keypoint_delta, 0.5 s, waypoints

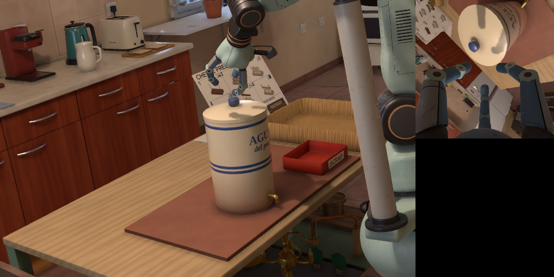R 2 414 1641, -24 81 54, -54 35 -76, 52, tips 0 -36 147, 28 16 147, -28 16 147. Base. Camera 814, -4 32 95, 99 13 0

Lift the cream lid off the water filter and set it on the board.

R505496539534551431482484512t500504500i499499500m501499500
